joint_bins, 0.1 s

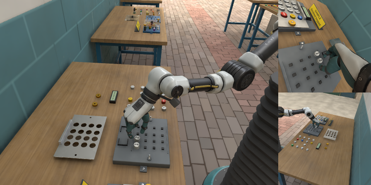R joints 48 0 54 5 -64 -8, 685 -220 58, 0 0 -100, 99 12 0, 19, tips 16 23 124, 16 69 125, 7 44 65, -10 42 58, -21 40 52. Torso joints 402. Base. Camera 914 244 608, -37 -73 -58, -90 44 2

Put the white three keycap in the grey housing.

124 135 137 136 122 125 55 128 128 128 128 128 128 128 128 130 128 128 129 128 128 129 128 128 128 128
